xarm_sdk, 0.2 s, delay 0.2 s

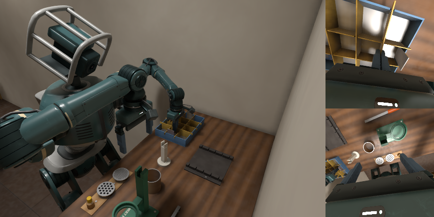R 352 -19 307, 0 0 -100, 0 -100 0, 110. L 220 407 44, 0 -1 -100, 9 -100 0, 2. Base. Camera 739 -400 741, -51 69 -51, 80 60 1
right.set_servo_cartesian([351.9, -18.5, 307.0, -179.9, 0.0, 0.0])
right.set_gripper_position(850)
left.set_servo_cartesian([220.1, 407.0, 43.6, 179.7, 0.3, 5.1])
left.set_gripper_position(12)
base.move(0.0, 0.0, 0.0)

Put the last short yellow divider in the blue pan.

right.set_servo_cartesian([351.8, -18.4, 307.0, -179.9, 0.0, 0.0])
left.set_servo_cartesian([219.0, 406.6, 32.5, 179.7, 0.3, 5.1])
left.set_gripper_position(0)
base.move(-0.1, 0.0, 0.0)
